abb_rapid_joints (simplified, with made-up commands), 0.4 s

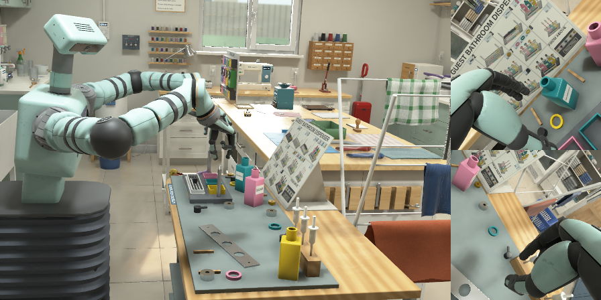R joints 71 83 -42 114 109 -85 55, 499 -261 274, 0 0 -100, 94 34 0, 14, tips 13 21 104, 13 58 105, 5 36 62. L joints 85 75 -65 106 95 -82 75, 559 247 232, 0 0 -100, -100 5 0, 70, tips 13 0 106, 20 -81 106, 6 -83 106. Torso joints 251. Base. Camera 268 -1631 631, 17 96 -24, 99 -16 5
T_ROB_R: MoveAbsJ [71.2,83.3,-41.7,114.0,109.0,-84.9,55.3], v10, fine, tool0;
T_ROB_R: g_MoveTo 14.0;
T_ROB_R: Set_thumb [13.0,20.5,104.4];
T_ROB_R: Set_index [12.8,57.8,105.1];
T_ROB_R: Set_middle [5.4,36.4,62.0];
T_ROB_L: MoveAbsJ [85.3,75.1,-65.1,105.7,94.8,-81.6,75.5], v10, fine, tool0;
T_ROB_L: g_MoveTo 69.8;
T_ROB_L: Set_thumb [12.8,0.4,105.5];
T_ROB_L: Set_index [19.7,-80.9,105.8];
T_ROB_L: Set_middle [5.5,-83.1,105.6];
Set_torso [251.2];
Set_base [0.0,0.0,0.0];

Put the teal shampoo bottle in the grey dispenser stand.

T_ROB_R: MoveAbsJ [71.1,83.4,-41.6,114.0,109.0,-84.9,55.2], v10, fine, tool0;
T_ROB_R: Set_thumb [13.0,20.6,104.4];
T_ROB_R: Set_index [12.8,57.5,105.1];
T_ROB_R: Set_middle [5.4,36.6,61.4];
T_ROB_L: MoveAbsJ [86.8,61.5,-70.9,92.1,86.0,-87.9,94.2], v200, fine, tool0;
T_ROB_L: g_MoveTo 74.0;
T_ROB_L: Set_thumb [12.9,4.2,104.6];
T_ROB_L: Set_index [19.7,-82.4,105.8];
T_ROB_L: Set_middle [5.5,-82.5,105.1];
